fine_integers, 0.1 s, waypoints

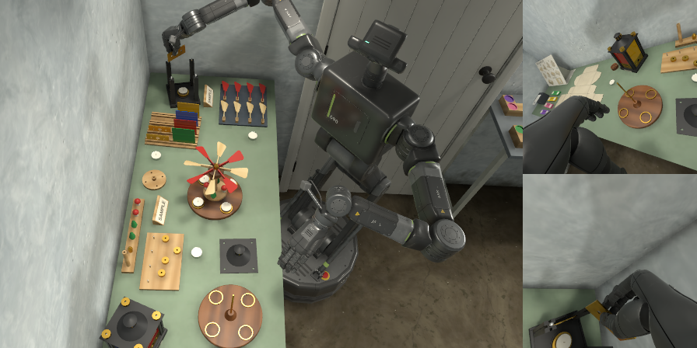R 226 -751 242, -3 -2 -100, 23 -97 1, 0, tips 16 40 124, 22 54 126, 4 52 125, -13 49 122, -28 50 110. L 484 203 287, 0 0 -100, -100 0 0, 96, tips 15 12 123, 21 -106 124, 4 -106 125, -13 -107 122, -28 -104 102. Base. Camera 1057 492 1521, -45 -37 -81, -73 67 10
22650,-75086,24229,31023,3610,-513,0,1561,3977,12412,2169,5382,12584,431,5241,12518,-1288,4858,12152,-2781,4952,10966,48378,20278,28663,22213,-22212,-17,9600,1509,1200,12309,2108,-10566,12423,401,-10619,12530,-1251,-10690,12154,-2812,-10438,10222,0,0,0

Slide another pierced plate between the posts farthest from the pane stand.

21955,-75753,24312,31097,878,-443,0,1568,5403,11898,2060,4413,12200,440,5072,12420,-1217,4546,11998,-2752,5020,10961,48388,20299,28664,22205,-22203,-5,9600,1509,1200,12308,2108,-10566,12423,401,-10620,12530,-1251,-10690,12154,-2812,-10438,10221,57,58,2
